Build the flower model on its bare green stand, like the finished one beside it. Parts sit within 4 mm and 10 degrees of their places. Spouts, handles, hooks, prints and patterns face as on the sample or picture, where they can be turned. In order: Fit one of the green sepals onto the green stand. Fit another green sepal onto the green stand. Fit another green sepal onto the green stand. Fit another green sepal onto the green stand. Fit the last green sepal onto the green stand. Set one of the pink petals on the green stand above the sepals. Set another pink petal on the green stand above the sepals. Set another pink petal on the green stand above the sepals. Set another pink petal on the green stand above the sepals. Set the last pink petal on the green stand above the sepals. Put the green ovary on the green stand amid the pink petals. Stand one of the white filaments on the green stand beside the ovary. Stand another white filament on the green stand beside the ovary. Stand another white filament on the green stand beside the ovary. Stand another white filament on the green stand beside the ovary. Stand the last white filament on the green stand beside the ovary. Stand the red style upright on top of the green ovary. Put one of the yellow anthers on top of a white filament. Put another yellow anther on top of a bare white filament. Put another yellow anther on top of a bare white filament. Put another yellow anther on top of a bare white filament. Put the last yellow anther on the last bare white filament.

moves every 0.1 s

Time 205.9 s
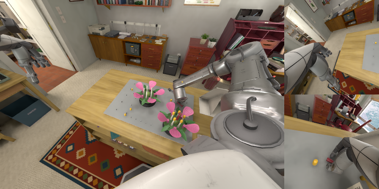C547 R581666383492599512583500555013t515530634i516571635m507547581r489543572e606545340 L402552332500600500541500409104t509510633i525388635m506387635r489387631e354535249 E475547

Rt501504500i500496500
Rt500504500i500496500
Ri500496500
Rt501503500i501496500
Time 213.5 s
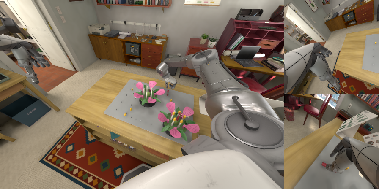C547 R567651417500599512596504473015t515528634i516573636m507547580r489543571e579555354 L402552332500600500541500409104t509510633i525388635m506387635r489387631e354535248 E475547

R500475498502488498500
R500487498502484497500e505483499
R499493499502482496500
R499493499502482496500
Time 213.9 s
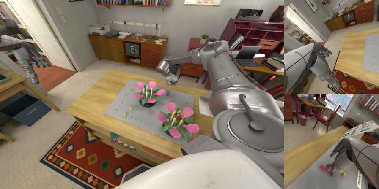C547 R567644417501599515600500495015t515528634i516573636m507547580r489543571e583547353 L402553332500600500541500409104t509510633i525388635m506387635r489387631e354535248 E475547

R500493498502482496500
R500492498502482496500
R500492497502482496500
R499493497502482496500
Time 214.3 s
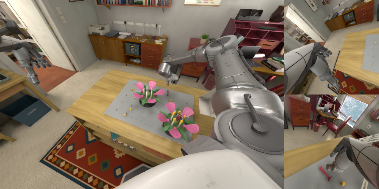C547 R567642417502598517598495518015t515528634i516573636m507547580r489543571e587542351 L402553332500600500541500409104t509510633i525388635m506387635r489387631e354535248 E475547

R499493498503482496500
R500493498503482496500
R500493498502482496500
R499493498502482495500
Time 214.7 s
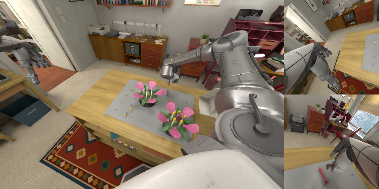C547 R567640417503598521589488544015t515528634i516573636m507547580r489543571e592537348 L402553332500600500541500409104t509510633i525388635m506387635r489387631e354535248 E475547

R500493498502482495500
R500493497502483495500
R500493497502483495500
R499493497502482495500
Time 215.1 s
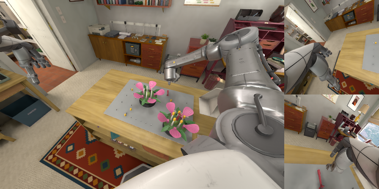C547 R567637416504597525571479568015t515528634i516573636m507547580r489543571e596534346 L402553332500600500541500409104t509510633i525388635m506387635r489387631e354535248 E475547

R499492497502482494500
R499493497502482494500
R499493497502483494500
R499493497502483494500
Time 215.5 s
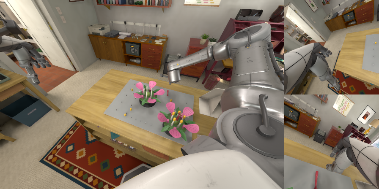C547 R567634416505596528551473582015t515528634i516573636m507547580r489543571e601531342 L402553332500600500541500409104t509510633i525388635m506387635r489387631e354535249 E475547

R499493497502482494500
R499493496502482494500
R499493496501483494500e507494493
R499494496501483494500e505493494
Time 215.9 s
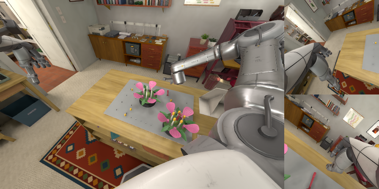C547 R566631415507594532522467592015t515528634i516573636m507547580r489543571e605528339 L402553332500600500541500409104t509510633i525388635m506387635r489387631e354535249 E475547

R499494496502483493500
R498494496502483493500
R498495495501483493500e522512485
R498497494501482493500e533527478
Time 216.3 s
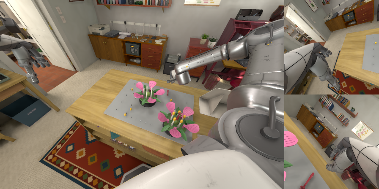C547 R566629414508593536494465593015t515528634i516573636m507547580r489543571e611528334 L402552332500600500541500409104t509510633i525388635m506387635r489387631e354535249 E475547

R501499494501483493500e531530478
R501501496502483493500e522525483
R500504497502483493500e515517487
R499505497501483493500e510512491
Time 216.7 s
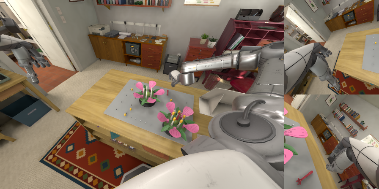C547 R565630413509591540467465588015t515528634i516573636m507547580r489543571e621537326 L401552332500600500541500409104t509510633i525388635m506387635r489387631e353535249 E475547

R498505498501483492500e505508496
R499505498501483492500e502503498
R500505497501483492500e501503499
R500504497501483492500e500504501
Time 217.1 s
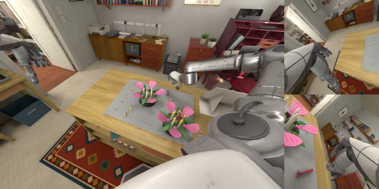C547 R565632412510590543442470576015t515528634i516573636m507547580r489543571e624539324 L401552332500600500541500409104t509510633i525388635m506387635r489387631e354535249 E475547

R500505498501484492500e499503502
R499506498500484492500e495501506
R499506498500484491500e491494509
R499504498501483491500
